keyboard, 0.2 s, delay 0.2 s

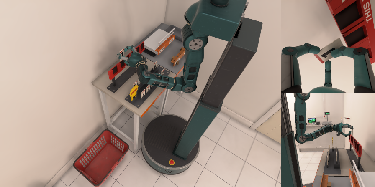R -95 843 913, -78 18 60, -47 47 -75, 36, tips 0 -33 137, 15 9 132, -25 14 137. Base. Camera 1086, 3 81 59, 100 -3 0

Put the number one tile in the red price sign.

> d1 f5 x15
